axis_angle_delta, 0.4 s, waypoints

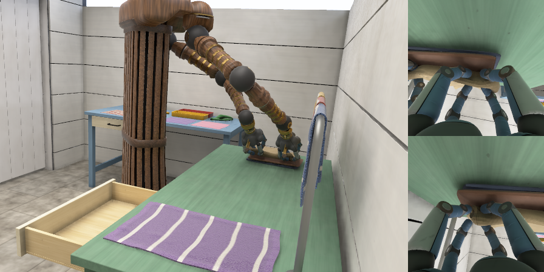R 623 -457 866, 57 33 -75, -6 93 36, 35, tips 0 -27 179, 28 0 179, 0 27 179, -27 0 179. L 483 -317 867, 56 33 -76, -82 16 -55, 34, tips 0 27 179, 27 0 179, 0 -27 179, -31 1 179. Base. Camera -610 -1829 1343, 43 88 -22, 90 -42 7

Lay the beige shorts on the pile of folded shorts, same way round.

right position: 0.2 0.2 0.3; gripper: 4.5; thumb: 0.0 -0.4 0.0; index: 0.4 0.0 0.0; middle: 0.0 0.6 0.0; ring: -0.6 0.0 0.0
left position: 0.2 0.3 0.2; gripper: 4.4; thumb: 0.0 0.4 0.0; index: 0.5 0.0 0.0; middle: 0.0 -0.6 0.0; ring: -0.1 -0.1 0.0
base: 0.0 0.0 0.0
